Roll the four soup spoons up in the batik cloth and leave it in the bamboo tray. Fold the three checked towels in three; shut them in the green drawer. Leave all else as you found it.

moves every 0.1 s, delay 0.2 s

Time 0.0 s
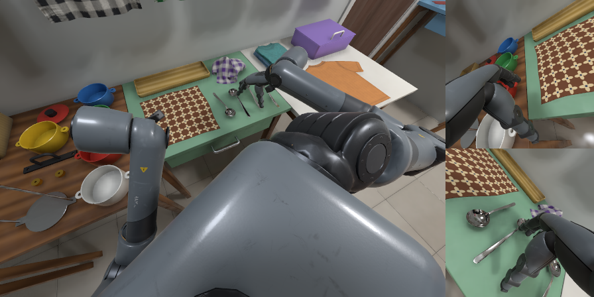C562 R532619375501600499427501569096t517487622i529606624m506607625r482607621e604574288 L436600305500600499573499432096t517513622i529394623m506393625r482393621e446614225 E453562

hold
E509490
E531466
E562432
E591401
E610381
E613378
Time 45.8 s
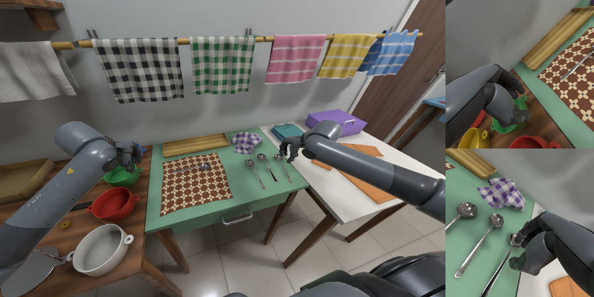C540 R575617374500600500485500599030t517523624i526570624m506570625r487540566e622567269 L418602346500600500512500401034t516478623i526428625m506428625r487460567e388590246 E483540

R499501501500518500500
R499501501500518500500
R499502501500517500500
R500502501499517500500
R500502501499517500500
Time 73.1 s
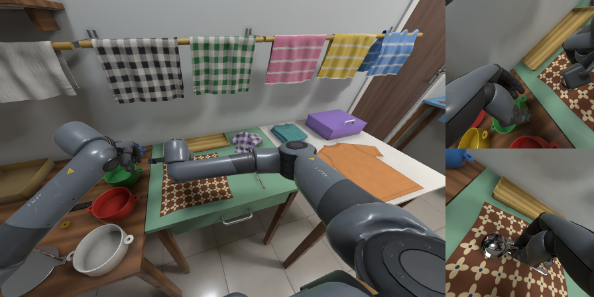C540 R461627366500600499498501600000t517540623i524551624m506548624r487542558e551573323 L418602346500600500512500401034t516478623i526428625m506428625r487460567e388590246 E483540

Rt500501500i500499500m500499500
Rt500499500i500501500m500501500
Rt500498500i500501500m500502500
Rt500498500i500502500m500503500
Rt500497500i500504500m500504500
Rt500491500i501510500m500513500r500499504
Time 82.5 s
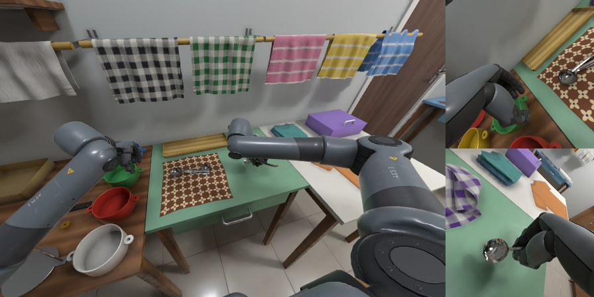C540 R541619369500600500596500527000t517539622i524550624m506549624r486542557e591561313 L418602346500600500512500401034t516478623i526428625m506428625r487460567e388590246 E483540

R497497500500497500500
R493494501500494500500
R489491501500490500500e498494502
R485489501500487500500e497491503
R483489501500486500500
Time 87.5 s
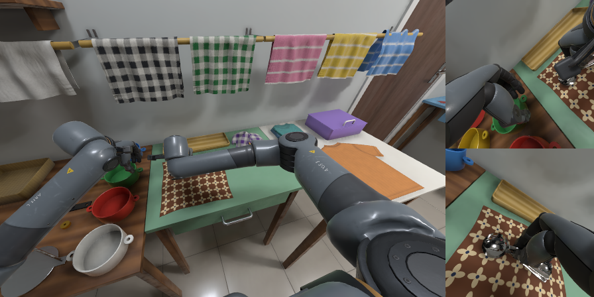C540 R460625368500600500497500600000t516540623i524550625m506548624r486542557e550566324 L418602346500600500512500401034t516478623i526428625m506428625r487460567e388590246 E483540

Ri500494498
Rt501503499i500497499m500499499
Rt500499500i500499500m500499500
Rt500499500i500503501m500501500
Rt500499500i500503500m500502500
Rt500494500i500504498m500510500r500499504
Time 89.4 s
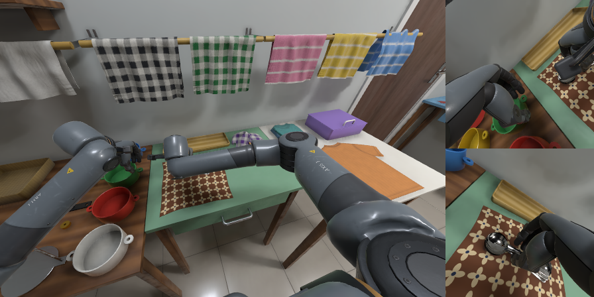C540 R460623368500600500497500600017t517530623i525564624m506564625r487540566e551566325 L418602346500600500512500401034t516478623i526428625m506428625r487460567e388590246 E483540

R525486516500488500500m500501500e531487499 L512510525500499500500t501497500i500502500m500502500r500500499
R535493523501486500500t500498500i500502500m500502500e539489496 L515511527500498500500t500498500i500502500m500502500r500500499
R539498526500486500500e538492494 L516511528t500498500
R537499527500487500500e533492493 L517513528501499500500t500494499i500503499m500503499r500500499
R529502528500488501500 L517517530501499500500t500501500i500501500m500501500r500500501
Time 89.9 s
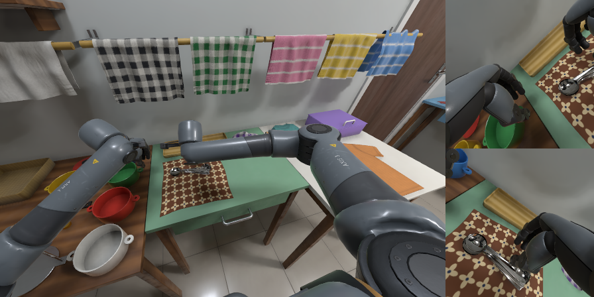C540 R471615375500600500480500598022t517528623i525566624m506566625r487540566e563560324 L423607357500600500514500401029t517476623i526430625m506430625r487460566e394590255 E483540

R522507529500490501500 L518521532t500497500i500502500m500502500r500501500
R514514527500494500500 L517524530501499500500t500501500i500500501m500501500r500500501
R508518524500496500500 L515524526t500497500i500501500
R502517517 L511519518t500501500
R500512511501499500500 L507512512
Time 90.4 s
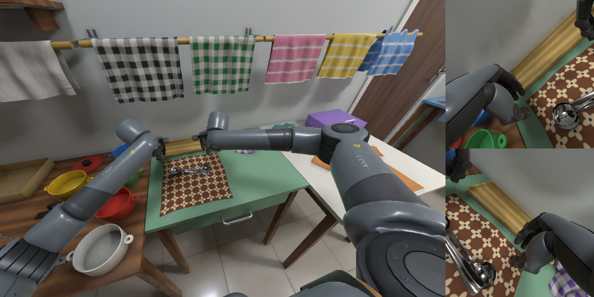C540 R485617389500600499461500592023t517527623i525567624m506567625r487540566e573559322 L432617374500600500515500401023t517473623i525433625m506433624r487460566e404590268 E483540

R500506504 L503506505
hold
hold
L500500500
R500500500 L500501500
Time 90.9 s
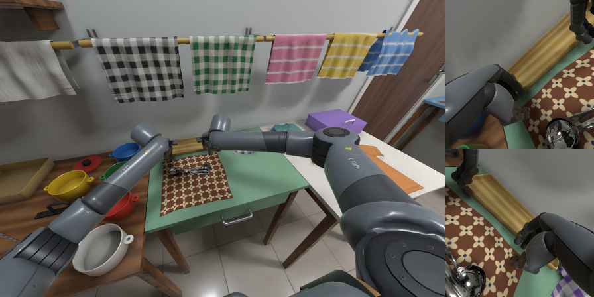C540 R486623395500600500458500591024t517527623i525567624m506567625r487540566e571562322 L436623380500600500515500401024t517473623i525433624m506433624r487460567e410590271 E483540

R500502501 L500502500
R500505501 L500505499
R501508500 L500508498
R502510500 L500510498
R502510501 L501511499
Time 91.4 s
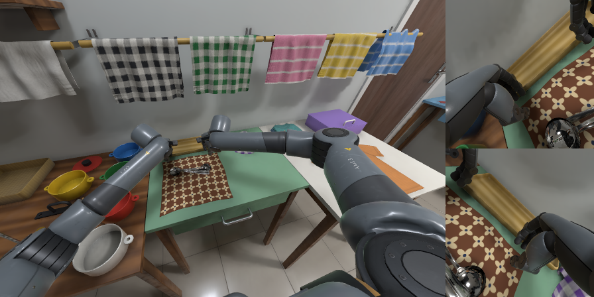C540 R486624395500600500458500591024t517527623i525567624m506567625r487540567e571562322 L436624380500600501516501401024t517474623i525433624m506433624r487460567e410591271 E483540

R502510501 L501511499
R501508501 L500508499
R501505500 L499505499
hold
hold
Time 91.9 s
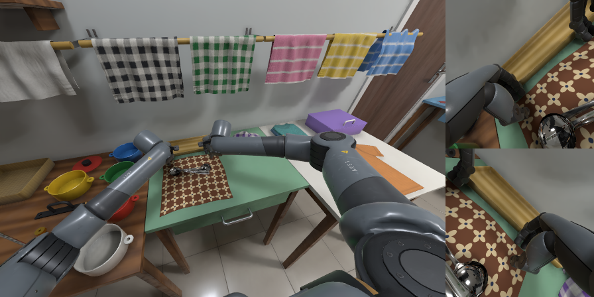C540 R487629395500600500458500591024t517527623i525567624m506567625r487540567e571565322 L436629379500600501516500401024t517474623i525433624m506433624r487460567e410593270 E483540

hold
R500500500 L500500500
R500501500 L500502500
R499502500 L500503500
R500503500 L500503499
R500503500 L500502499
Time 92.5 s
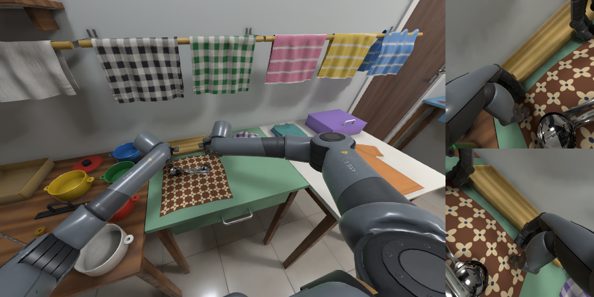C540 R487630395500600500458500591024t517527623i525567624m506567625r487540566e571565322 L436631379500600501516501401024t517474623i525433624m506433624r487460567e410593270 E483540

R500503500 L500502500
R500504499 L500503500
L500503500
R500504500499500500500 L500503501
Ri500501501m500501501 L500504501
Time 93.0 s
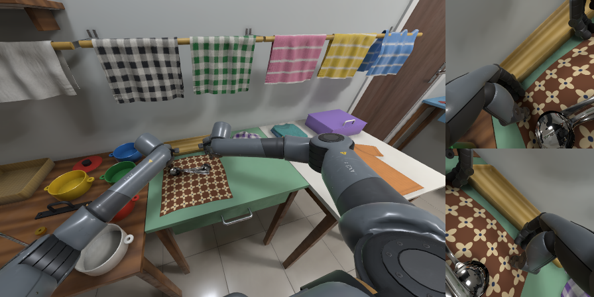C540 R487630396500600501458500591023t517527623i525567624m506567624r487540566e570566322 L436632379500600501516501401024t517473623i525433624m506433624r487460567e410594270 E483540

hold
Li500499500
R500504500 Lt500500501
hold
Lt501500501
R500504499t500502500i500498500m500499500 Lt501497499m500501500
Rt501506499i500496499m500497499r500500499 L500505499t501489497i500504499m500504499r500500498
R501504499t501513497i499492498m500494498r500500497 Lt502481494i499509498m500508497r500500497
R501504499t502520494i499490497m500491497 L500503499t503476492i499512497m500511496r500500497
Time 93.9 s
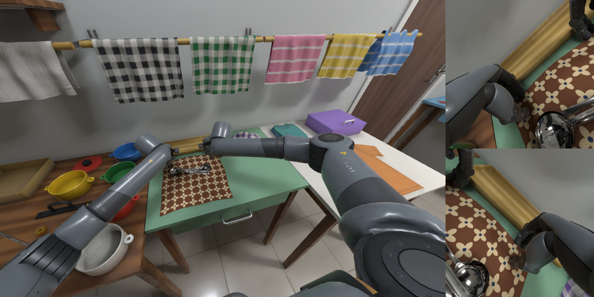C540 R487630396500600500458500591023t517527623i525566625m506566625r487540566e570566322 L436632379500600501515501401024t516473624i525433624m506434624r487460567e411594270 E483540

R501504499t502523491i499488496m500489496r500500497 L500503499t503475489i499513496m500512495r500500497
R501503498t502516494m500491497r500500497 Lt502484493i499510497m500509497r500500497
Rt501510496i499492498m500494498r500500497 L499502498t502489495i499509497m500506498r500500497
R501503499t502508497r500500497 L499503498t502492497i499509497m500504499r500500497
R501503499t502509497m500496499r500500497 Lt502491496i499510497m500505499r500500497
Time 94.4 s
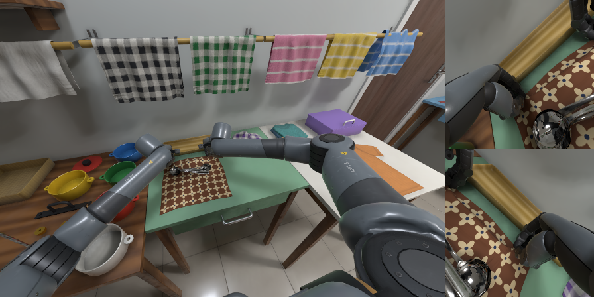C540 R487631395500600500458500591000t518548618i524556622m506554620r487540562e571566322 L436632378500600501515501401000t518450617i525442622m506446620r487460562e410594269 E483540

R502504498t502508497 L500504499t501493497m500504499
Rt502510496i499490497m500495499r500501498 L500504498t502489495i499512497m500506498r500499498
R502504499
Rt503519490i499485494m500491495r500501499 L499505498t503482490i499515494m500509495r500499499
R501504499t504522488i499483493m500489494r500501499 Lt503480489i499516493m500510495r500499499
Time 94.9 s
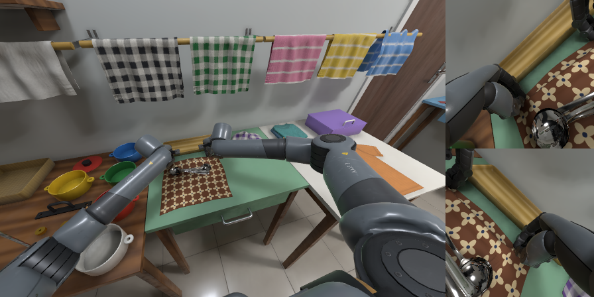C540 R487631394499600500458500591000t518548619i524556623m506553621r487541558e571566322 L436632378500600501515501401000t518451618i524443623m506448621r487459558e410595269 E483540

Rr500501499 L499505498t504480489i499517493r500499499
Rt504521488i499482493m500490495r500501499 Lt504480489
R502505500t504522487 Lm500510495
Ri498482492m500490494 L499505500t504480489i499518493
Rt504523487i498481491m500489494 Lt504479488
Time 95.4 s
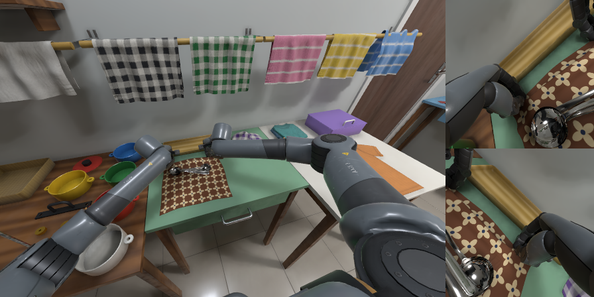C540 R487631394499600500458500591000t517549619i524555624m506550621r486542556e572566322 L436632377500600502515502401000t518449618i524443624m506450621r486458556e410595268 E483540

R501505500 Lm500510494
Lt504478487i498519492
Lm500511494
Rm500489494
R501504500 L499504499
R502503500 L499503499t504477487
R502500499t505524486 L499501498
R502498498 L500499497
R501495498 L500496497t504477486i498520491
R501493498i498480491 L501493498m500511494
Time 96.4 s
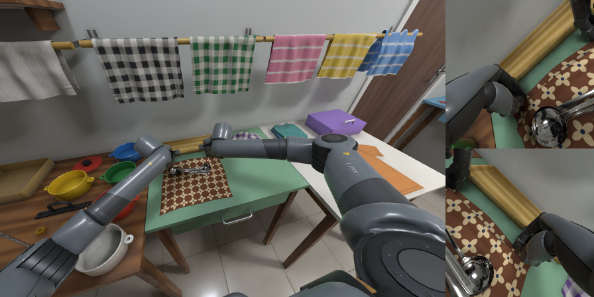C540 R488630393500600500458500591000t517549619i524555624m506549622r486543556e572566321 L436632377500600501515501401000t518449619i524443625m506451621r486458556e410595268 E483540

R501492498 L501492498
R501493497 L501493498
R500494498m500489493 L501495498
R500497499 L500497499m500511493
L500499499
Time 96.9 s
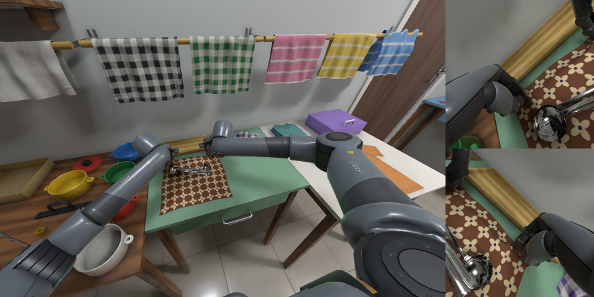C540 R488627392500600500458500591000t517549619i524555624m506549622r486543556e574564321 L437629375500600501516501401000t517449619i524443625m506451622r486458556e409595267 E483540

hold
R500500500 L500500500
Lt504478487m500511494r500499499
Lt502485491i499515494m500507496r500499498
R500499499t504520489i499483492m500491495r500501499 L500499499t501492495i499511496m500504498r500499498
R501498498501500501500t502512493i499487495m500495497r500501498 L501498498501500500500t500500498i499506498m500500501r500499498
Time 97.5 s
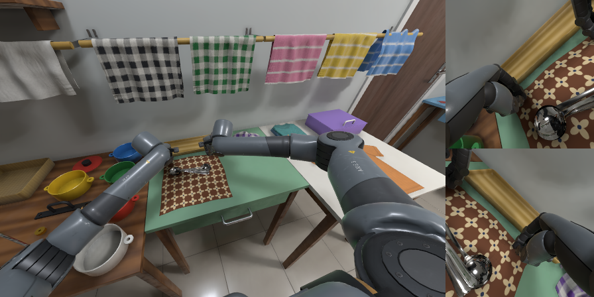C540 R488626392500600500458500591000t517549619i524555624m506549621r486543556e574564321 L437628375500600501516501401000t517449619i524443625m506451622r486457556e409594267 E483540

R502496496502500501500t501505497i499492497m500498500r500501498 L501496496503500500500t499507501i500502500m500496502r500499498
R503494494504500501500t500498500i500496499m500502501r500501498 L501494494504500501500t498508502i500500501m500495502r500500501
R503491493505500502500t499492502i500499500m500505502r500501499 L501492494504500501500t498507502r500501503
R503491492504500502500m500504502r500499502 L502492493504500500500t498511503m500496503r500502507
R504492492504500502500i500499500r500499504 L501492493505500500500t499506502i500504500m500501501r500503511
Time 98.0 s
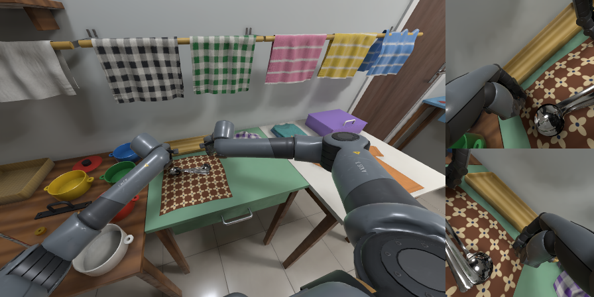C540 R489624390499600504458496591000t517546620i524555625m506550623r486543554e577563320 L437626373499600505515505401000t517456620i524443626m506448623r486457555e407596265 E483540

R503492492504500502500t500499500i500499500r500498505 L501492493505500501500
R503492493504500502500t500495502i500499501m500498501r500498511 L501493494504500501500i500504499m500503500
R502495495503500502500t500497502 L501495496503500501500t501500501r500500502
R502497497i500498499m500498500 L500497497502500500500t501499501m500501500
Rt500502500i500498499 Lt501498501
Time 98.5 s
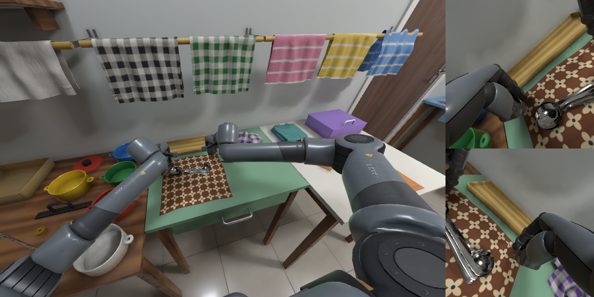C540 R491620386495599512458487590000t516538622i524555626m506553625r487540564e583563317 L438622370498599513515513402000t516463622i524448625m506448625r487460566e405598261 E483540

Rt500503500 Lt500497500i500501499
Rt500503500 Lt500496500
Rt501503501i500499500m500499500 Lt501492497i500505498m500504497r500500499
R500500501t501497501i500504500m500505500 L500500501t502489496i499507498m500506497
R499500503499500500500i501506500 L499500503499500500500t501494498i500503499m500502498
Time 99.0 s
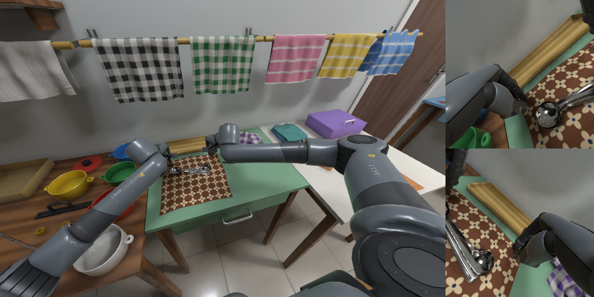C540 R491620386494599512458487590000t516540623i524553625m506552625r487541567e584563317 L438621370498599514515514402000t516460623i524448624m506449625r487460567e404598260 E483540

R499501506498500499500t500498500i500503500m500503500 L497500505497500500500t501501500i500497500m500495500
R498502509496500498500t500495500i501506500m500506500 L495502507495500499500t500508501i501491500m500489501r500500501
R498504511495500497500t500498500i500502500m500503500 L494503509495500499500t500505501i500495500m500494501
R499505512494500497500t500493500i501507500m500507500 L494504509494500499500t500508501i501492500m500492501
R499505511494500497500t500498500i500501500m500502500 L495505509493500499500t500504500i500496500m500497500
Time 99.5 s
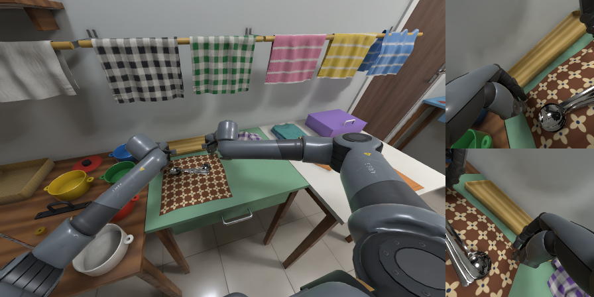C540 R490620389496600508458491591007t517535624i525559625m506559625r487541567e582563318 L436622372499600509515509402003t517463623i524443624m506443624r487460566e405597262 E483540

R499507510494500497500t500494500i501506500m500506500 L496506508493500499500t500508500i501492500m500492500
R499509508494500497500t500490500i501509500m500510500 L496507507494500499500t500511500i501489500m500489500
R499510505496500498500m500509500e488498505 L497510505496500500500i501491500
R500510503 L498511503498500500500m500495500
R500510502499500500500 L499510501499500500500
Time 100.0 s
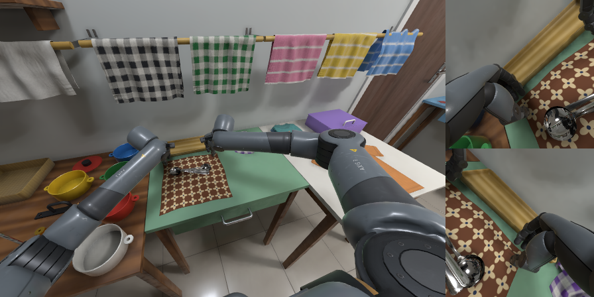C540 R490624394501600496458504591026t517526624i525568625m506569625r487541567e574562321 L434625376501600497515497401027t517475624i526431624m506431625r487460567e408592269 E483540

R501509501 L500508500
R501506501 L500506500
R500504500 L500504500
L500502500
hold
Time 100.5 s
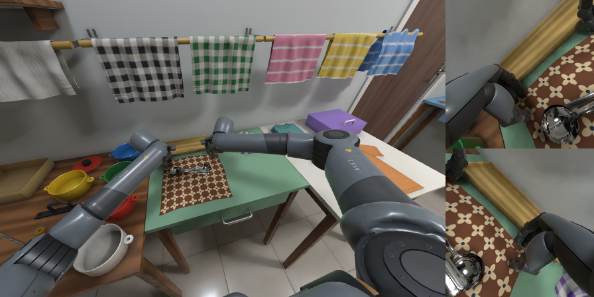C540 R490629395502600495458505591033t517522624i526571625m506572625r487541567e572563322 L433630377501600496515496401033t517478624i526428624m506428625r487460567e409593269 E483540

R500500500
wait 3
R500501499 L500501500
R500502499 L500503500
R500503500 L500504500
R500504500 L500503500
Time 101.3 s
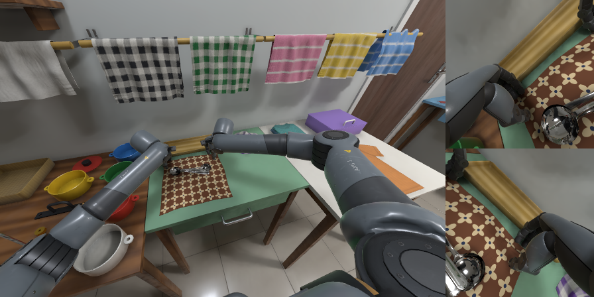C540 R490629394502600495458505591033t517522624i526571625m506572625r487541567e572563322 L433631377501600496515496401033t517478624i526428624m506428625r487460567e410593269 E483540

R500504500 L500503499
R500504499 L500505499
R500505499 L500506500
R500505500499500499500i500501499
hold
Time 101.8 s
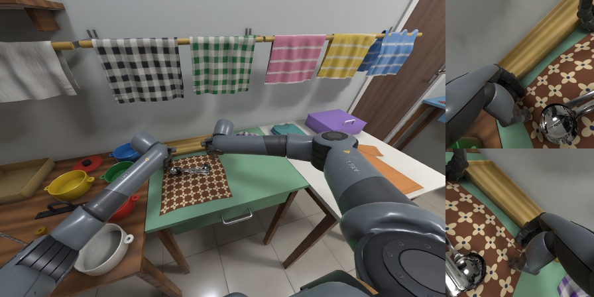C540 R490630395501600496458504591033t517522624i526571625m506571625r487541567e571564322 L433632377501600497515497401033t517478624i526428624m506429624r487460567e410594269 E483540

Li500500501
R501505500
Ri500501501 L500506500498500500500
L500506500m500499501
Li500499500
Rt500502500 Lt500498500i500501500m500501500
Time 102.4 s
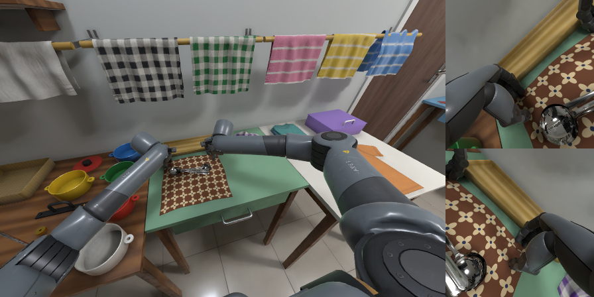C540 R490630395502600496458505591033t517522624i526571624m506571624r487541567e571564322 L433632377501600497515497401033t517478624i526429625m506429624r487460567e410594270 E483540

Ri500499500m500499500 L500506499
R501506499t500503499 L500506498m500501500
R501506498t500503499 L500506497t500497500i500501500m500501500
R502505497t500507499i500497500m500498500r500500498 L500506497t500499500
R502505497t500502500r500499500 L500505497t500498500
R501505498t500504499m500498500r500500499 Lt501491498i500505499m500504499r500500498
R501505498t500498500i500501500m500501500r500500501 L500506498t500497500i500503500m500503500r500499500
